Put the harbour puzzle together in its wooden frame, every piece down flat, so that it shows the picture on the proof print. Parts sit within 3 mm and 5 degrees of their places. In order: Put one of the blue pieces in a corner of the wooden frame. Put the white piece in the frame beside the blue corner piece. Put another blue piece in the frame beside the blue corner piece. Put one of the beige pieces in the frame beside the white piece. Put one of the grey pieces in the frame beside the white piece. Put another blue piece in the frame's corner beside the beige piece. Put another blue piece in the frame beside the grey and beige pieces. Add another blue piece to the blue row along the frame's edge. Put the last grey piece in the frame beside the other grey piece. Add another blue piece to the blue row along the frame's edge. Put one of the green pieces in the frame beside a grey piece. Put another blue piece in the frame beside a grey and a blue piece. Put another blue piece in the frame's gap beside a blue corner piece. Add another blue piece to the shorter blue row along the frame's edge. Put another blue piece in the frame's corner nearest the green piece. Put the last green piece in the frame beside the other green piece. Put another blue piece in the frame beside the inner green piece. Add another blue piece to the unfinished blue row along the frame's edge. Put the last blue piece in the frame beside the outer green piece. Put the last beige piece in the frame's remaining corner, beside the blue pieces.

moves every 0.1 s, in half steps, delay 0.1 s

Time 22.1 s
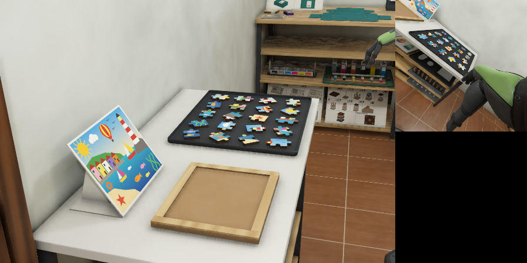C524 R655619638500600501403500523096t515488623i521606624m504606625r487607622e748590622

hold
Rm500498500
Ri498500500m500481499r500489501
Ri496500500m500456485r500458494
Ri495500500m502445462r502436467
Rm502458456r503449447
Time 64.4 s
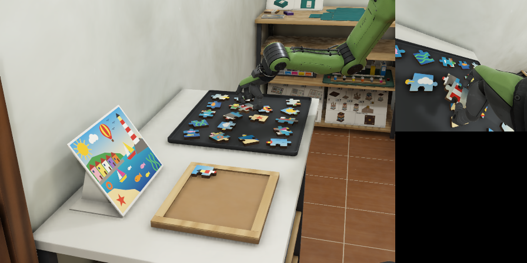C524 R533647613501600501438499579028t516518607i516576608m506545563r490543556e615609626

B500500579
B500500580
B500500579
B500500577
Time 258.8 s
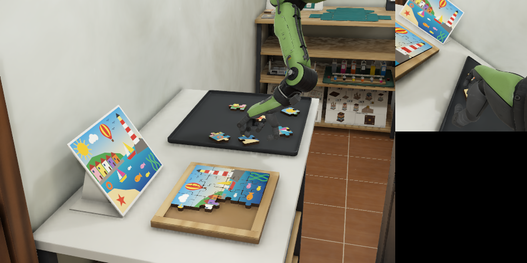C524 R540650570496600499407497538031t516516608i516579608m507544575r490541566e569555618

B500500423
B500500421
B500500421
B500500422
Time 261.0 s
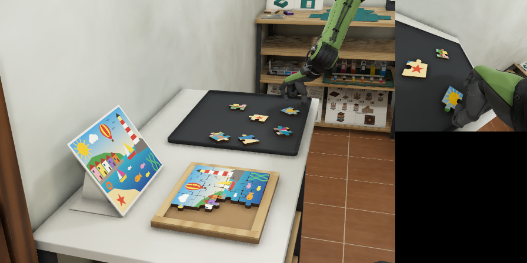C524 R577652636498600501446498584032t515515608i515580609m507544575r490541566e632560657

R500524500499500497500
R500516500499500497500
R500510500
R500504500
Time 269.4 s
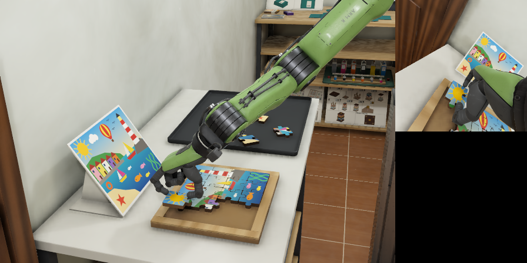C524 R483647481498600502405497530027t516519607i517577608m507545563r489543556e556588529

hold
R501514498496500500500
R503526499493500501500
R504526500496500500500t501508498
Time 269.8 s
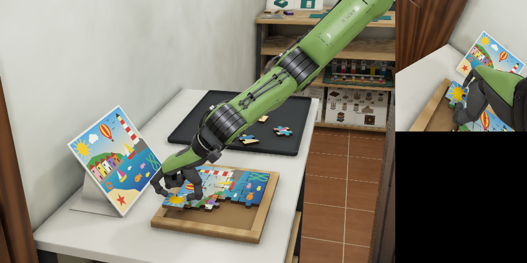C524 R483649480497600500405497530027t516519607i517577608m507545563r489543556e557589529

R503518499498500499500
R501512498498500499500
R500508500
R500506500
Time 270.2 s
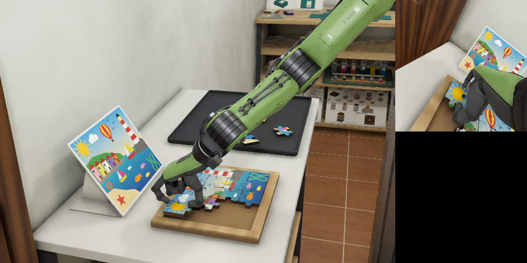C524 R484653480498600498404498530028t517518607i517577608m507545563r489543556e557589529

R500504500
R500504500500500500500
R501504498
R501504498500502500500
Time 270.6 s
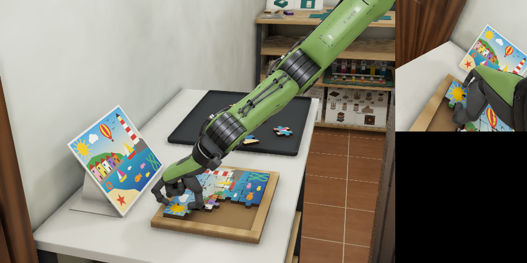C524 R484654480498600498404499529028t516518607i517577608m507545563r489543556e557589528

R500504500
R500504500500502500500
hold
R500500500500500500500
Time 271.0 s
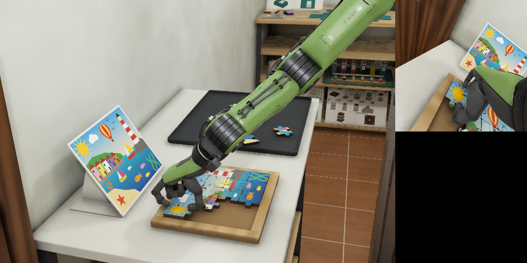C524 R484655480499600498405500531028t516518607i517577608m507545563r489543556e557589528

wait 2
Rt500504499i500495499
Rt500500501i500499500
Rt500498500i500502500
Rt499498501i500503501
Rt500498500i500502500m500500501r500500501
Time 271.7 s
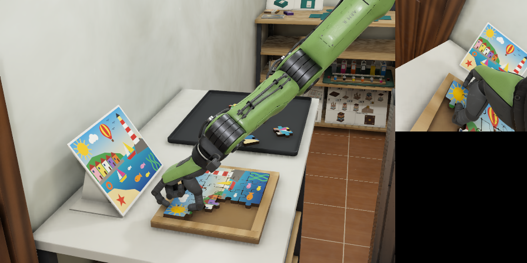C524 R484655480499600498405500530028t516518607i517577608m507545563r489543556e557589528

Rm500499505r500499505
Rt500499500i499500500m500498507
Ri499500500m500499507r500499505
Rm500500506r501499505
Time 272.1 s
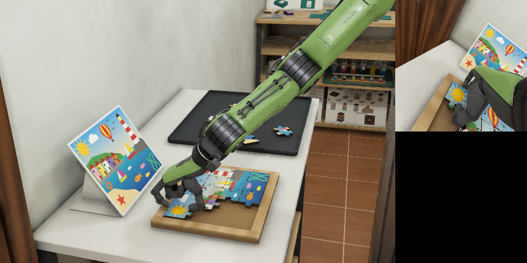C524 R484654480499600498405500530030t516516608i517579608m507544568r489542560e557589528

hold
Rr500499503
R500494500m500500501
R500482500502500501500
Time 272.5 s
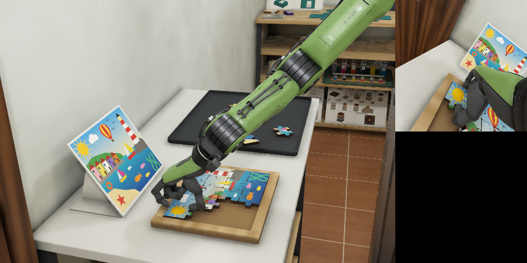C524 R484654480499600498405499531031t516516608i516579608m507544573r490540565e557589528

R494476500502492505500
R481482499500480511500
R468488498498468516500
R464488498498458521500
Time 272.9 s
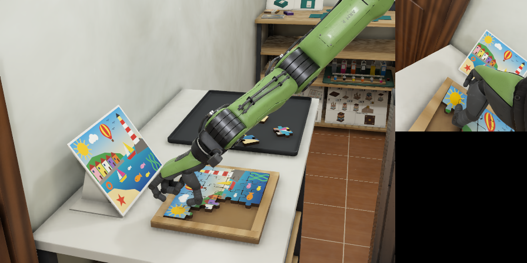C524 R481651480495600498403495524031t516516608i516579608m507543574r490540566e556589531

R465486501499452523500
R468488504500450526500
R475488509502448527500
R480490518505448526500
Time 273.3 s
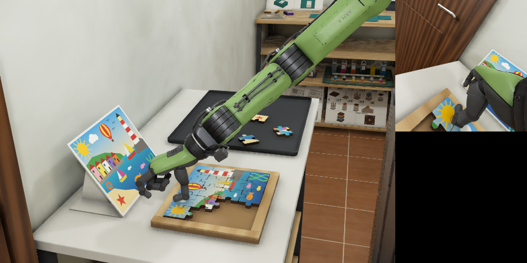C524 R472648480476597493404476485031t516516608i516579608m507543574r490540566e554587544

R487492527505446526500
R493492534504446523500
R500494541504446521500
R507496552506446517500
